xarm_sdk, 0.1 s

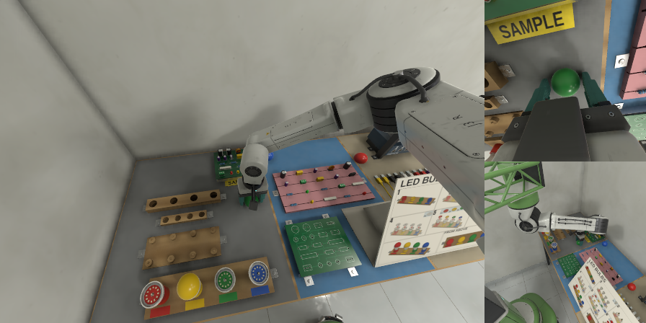R 744 -47 19, 0 0 -100, -41 -91 0, 65. Base. Camera 506 152 617, 53 -35 -77, -55 -83 0
arm.set_servo_cartesian([744.2, -47.1, 19.4, -179.9, 0.0, -24.4])
arm.set_gripper_position(585)
base.move(0.0, 0.0, 0.0)

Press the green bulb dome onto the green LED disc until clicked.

arm.set_gripper_position(359)
